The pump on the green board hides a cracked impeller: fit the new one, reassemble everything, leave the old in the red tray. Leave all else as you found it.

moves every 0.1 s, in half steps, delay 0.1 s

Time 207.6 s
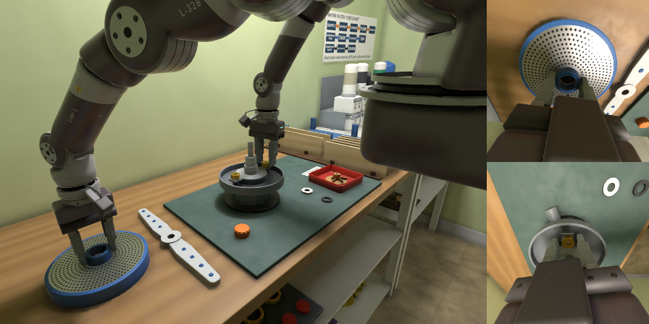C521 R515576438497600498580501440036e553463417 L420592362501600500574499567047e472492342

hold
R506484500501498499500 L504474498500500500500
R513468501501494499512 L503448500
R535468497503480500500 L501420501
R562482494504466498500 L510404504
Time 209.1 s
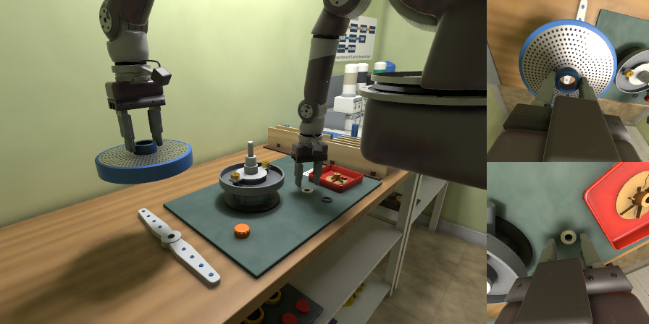C521 R547595435499600500598501520048e561470424 L451539387500600500574500567047e497439354

R501498499 L610474587
L612480588
L613486590
L610490590
L610494587
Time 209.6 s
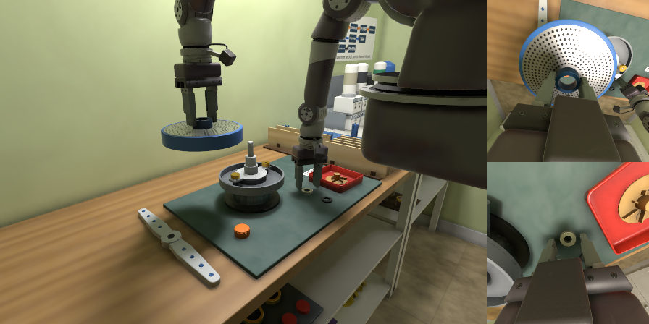C521 R547595435499600500598501521048e561470424 L479534409499600499574501567047e513436365

L607496584
L593504574
L571512556
L541532532
L519556512
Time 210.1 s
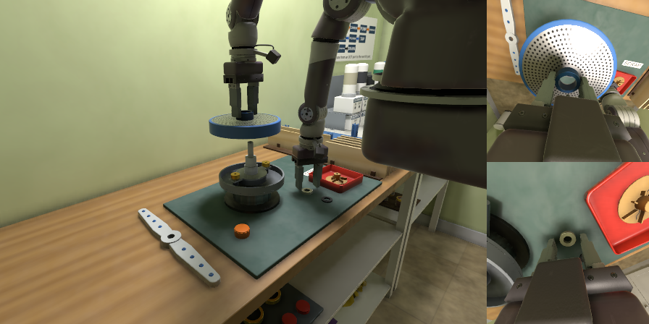C521 R548595435499600500598501521048e561470424 L502536428500600499574501567047e523441374

L506584500
L501600499
L501588499
L503564497
L501530499
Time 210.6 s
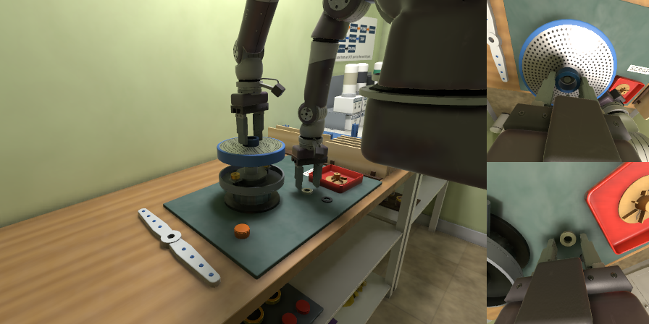C521 R547595435499600500598501521048e561470424 L503557429500600500574500567047e521455380

hold
hold
hold
hold
hold
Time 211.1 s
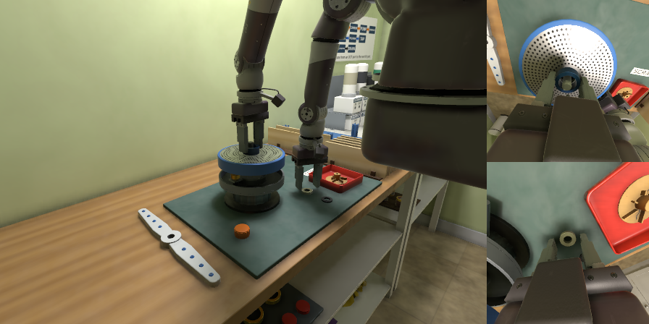C521 R547595435499600500598501521048e561470424 L503560429500600500574500567047e521456381

L501498496
R500498497
hold
L500498497
hold
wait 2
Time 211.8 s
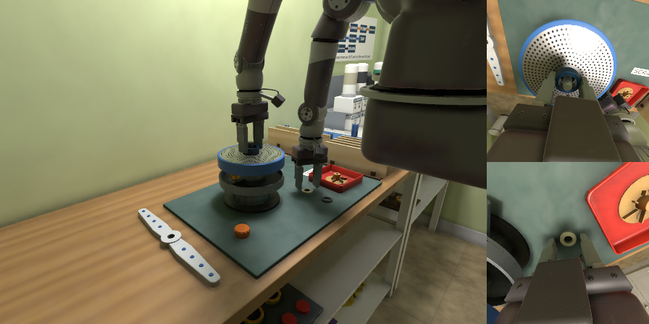C521 R547595435499600500598501521048e561470424 L503560429500600500574500567047e521456381

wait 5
L500500497
L500504497
L500508497
L501510499
L501510499
L501508499
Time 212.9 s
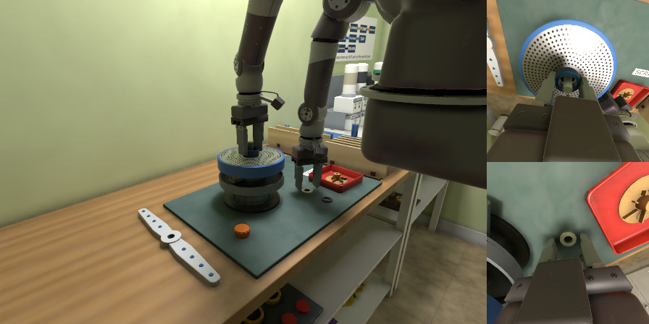C521 R547595435499600500598501521048e561470424 L503562429500600500574500567047e520457381

L500508497
L501510496
L501510496
L501510499
L501510499
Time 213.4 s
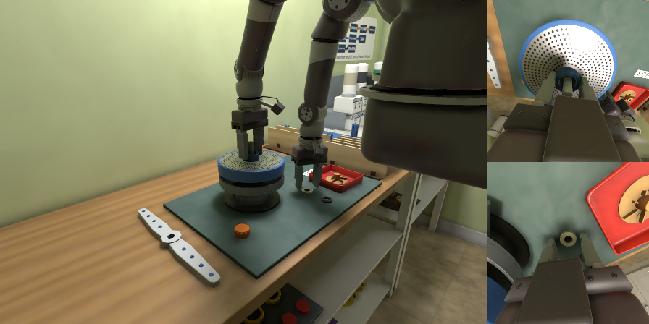C521 R547595435499600500598501521048e561470424 L503565429500600500574500567047e520460382

L501508499
L500508497
L500508497
L500506497
hold
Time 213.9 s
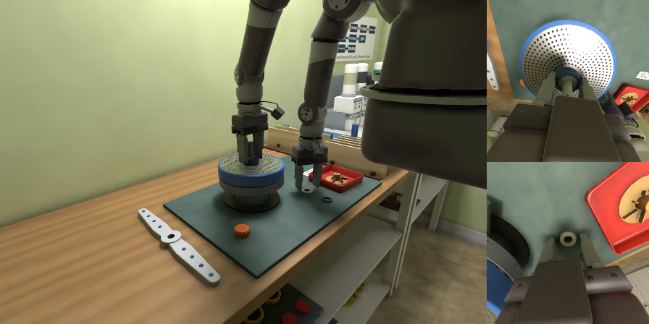C521 R547595435499600500598501521048e561470424 L503568429500600500574500567047e520462382

hold
R500514497 L503498497
R500528497
R501524499
R501508499501500499478 L500500497500500500517
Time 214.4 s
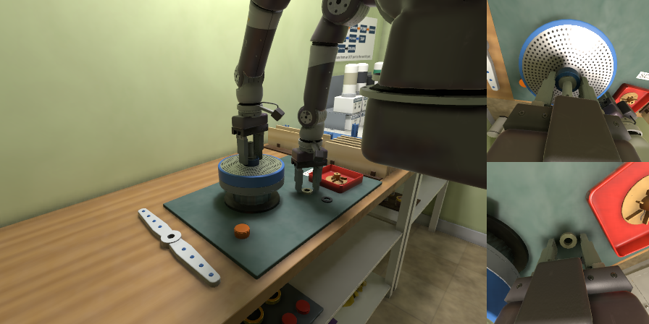C521 R547599435500600500598500521048e560474424 L503568429500600500574500567047e520462382

R501500499
hold
hold
L501498499
hold
R501498499500500500490
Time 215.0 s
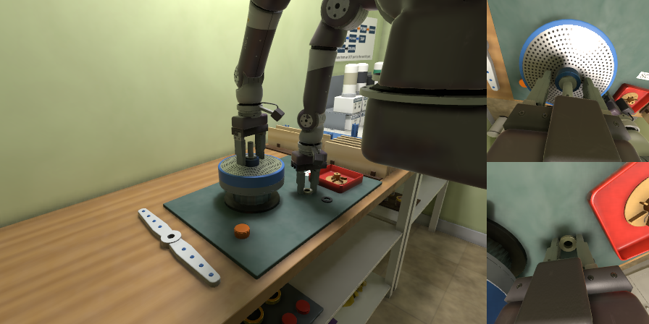C521 R547600435500600500598500521033e560475424 L503568429500600500574500567064e520462382

hold
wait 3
L500474497
R500494497 L500450497
R500474497 L498430496
R500446497501496501500 L492426490
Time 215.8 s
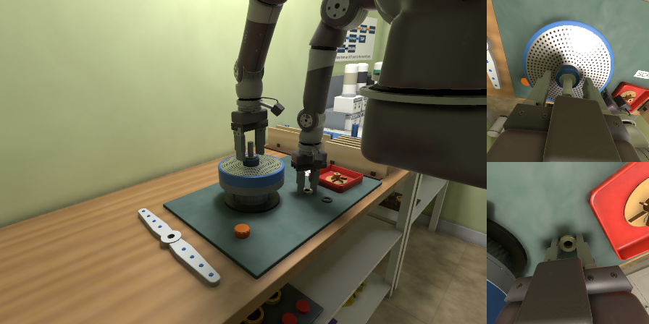C521 R547599435500600500598500521033e560473424 L503562429500600500574500567064e520455380

R496414496501490501500 L473430473
R488390495500484500500 L451442453
R474376493499478499500 L427464428
R460376491500474497500 L410486415
R439386487500472497500 L402506408
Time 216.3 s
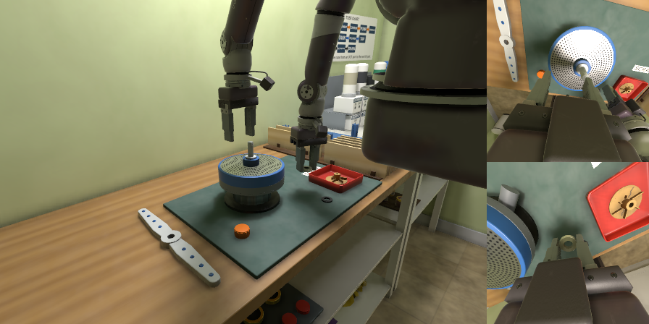C521 R544574434499600501594501533033e563449417 L491548418500600500574500567064e513444370

R419400485499472499500 L401518407
R400422482499472499500 L404530410
R386442480500472500500 L407542415
R383466480500472500500 L413564420
R389484480499472501500 L423582427
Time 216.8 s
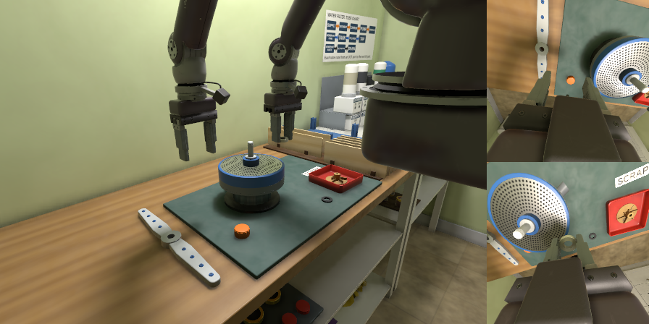C521 R520554430500600501583499556033e557444408 L466556395501600501574499567064e497449360

R414496484499478501500 L438602441
R443498488500486503500 L454614455
R473498494500492503500 L475618471
L488612484
L498590493
